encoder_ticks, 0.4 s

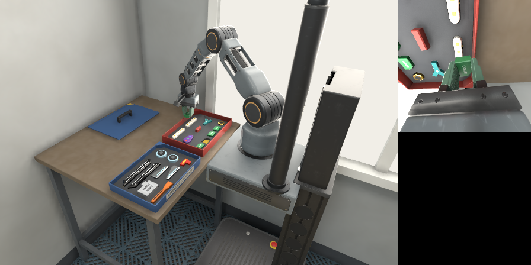R joints 26 48 93 0 38 56, 509 -215 905, 1 0 -100, 99 15 1, 27. Torso joints 587. Base. Camera -159 856 1606, 41 -73 -55, -87 -50 1
2340,2596,3107,2050,2481,2684,27,587,0,0,2048

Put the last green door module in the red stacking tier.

2324,2459,3403,2056,2331,2746,0,587,0,0,2048
